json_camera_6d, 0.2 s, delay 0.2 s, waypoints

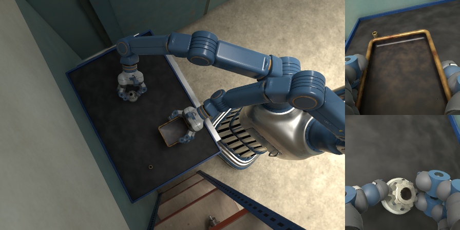R -181 -91 1061, -2 84 54, -93 18 -32, 30, tips 0 -27 109, 15 24 109, -16 26 110. L 24 57 1022, -79 52 32, -45 -85 27, 87, tips 0 55 117, 15 -52 119, -15 -58 117. Camera 1087, 1 -16 -99
{"right": {"position": [-0.181, -0.091, 1.061], "rotation": [0.371, 0.507, -0.778, -0.929, 0.184, -0.322], "gripper": 0.030, "thumb": [0.000, -0.027, 0.109], "index": [0.015, 0.024, 0.109], "middle": [-0.016, 0.026, 0.110]}, "left": {"position": [0.024, 0.057, 1.022], "rotation": [-0.410, -0.068, -0.910, -0.453, -0.850, 0.268], "gripper": 0.087, "thumb": [0.000, 0.055, 0.117], "index": [0.015, -0.052, 0.119], "middle": [-0.015, -0.058, 0.117]}}

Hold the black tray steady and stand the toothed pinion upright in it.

{"right": {"position": [-0.181, -0.092, 1.057], "rotation": [0.380, 0.503, -0.776, -0.925, 0.198, -0.324], "gripper": 0.008, "thumb": [0.000, -0.016, 0.101], "index": [0.015, 0.018, 0.105], "middle": [-0.015, 0.017, 0.105]}, "left": {"position": [0.024, 0.057, 1.023], "rotation": [-0.404, -0.059, -0.913, -0.460, -0.849, 0.259], "gripper": 0.067, "thumb": [0.000, 0.041, 0.116], "index": [0.015, -0.042, 0.118], "middle": [-0.015, -0.043, 0.117]}}
